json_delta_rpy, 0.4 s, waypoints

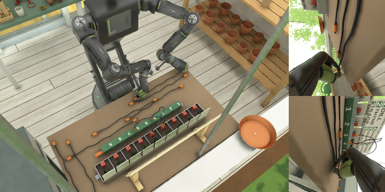R 415 -74 812, 6 -79 -61, 100 6 3, 0, tips 14 37 124, 15 60 127, 7 44 66, -10 41 59, -21 41 53. L 396 345 824, -3 79 -62, -100 -5 -1, 1, tips 15 -37 124, 15 -61 126, 7 -45 63, -11 -43 56, -22 -42 51. Base. Camera 1141 -536 2206, -43 31 -85, 55 83 3

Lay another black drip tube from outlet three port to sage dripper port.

{"right": {"position": {"x": -1.2, "y": 2.3, "z": 4.8}, "rotation": {"roll": 4.9, "pitch": 0.9, "yaw": 0.0}, "thumb": {"thumb_x": 2.3, "thumb_y": 17.5, "thumb_z": -6.3}, "index": {"index_x": 3.8, "index_y": -22.6, "index_z": -8.4}, "middle": {"middle_x": 0.0, "middle_y": 1.1, "middle_z": -3.9}, "ring": {"ring_x": -1.0, "ring_y": 1.6, "ring_z": -2.2}, "little": {"little_x": -0.2, "little_y": 1.0, "little_z": -2.2}}, "left": {"position": {"x": 0.6, "y": -3.6, "z": 7.6}, "rotation": {"roll": -4.6, "pitch": -0.4, "yaw": 0.0}, "grip": 0.00, "thumb": {"thumb_x": 0.9, "thumb_y": -8.3, "thumb_z": -2.2}, "index": {"index_x": 1.1, "index_y": 9.5, "index_z": -3.3}, "middle": {"middle_x": -0.1, "middle_y": 0.0, "middle_z": 0.1}, "ring": {"ring_x": 0.2, "ring_y": 0.3, "ring_z": 0.0}, "little": {"little_x": 0.6, "little_y": 0.5, "little_z": 0.2}}, "base": {"forward": 0.0, "left": 0.1, "turn_left": 0.0}}
